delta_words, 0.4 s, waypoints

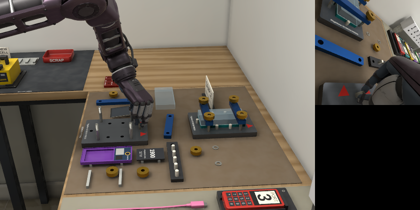R -57 503 832, -12 98 -14, 79 1 -61, 0, tips 13 32 104, 14 48 105, 5 38 53, -8 35 47, -19 35 42. Base. Camera 537, -1 48 88, 100 2 0

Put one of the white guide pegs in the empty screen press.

R down 3 open 3t500496500i500504500m500500500r500499500l500500500 B500500500
